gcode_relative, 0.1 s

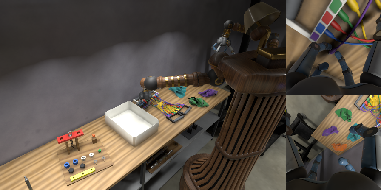R 570 -152 526, 0 0 -100, 88 47 0, 163, tips 0 -148 155, 79 1 179, 0 35 132, -80 0 179. L 590 574 20, 0 0 -100, 41 -91 0, 163, tips 0 149 155, 20 0 179, 0 -34 132, -20 0 179. Base. Camera -903 1095 1170, 80 -26 -54, -28 -96 5

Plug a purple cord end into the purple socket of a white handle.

T1 G91 G1 X0.0 Y0.0 Z0.0 A0.0 B0.0 C0.0 S162.7
T2 G91 G1 X-0.2 Y0.2 Z-0.8 A0.0 B0.0 C-0.3 S163.2
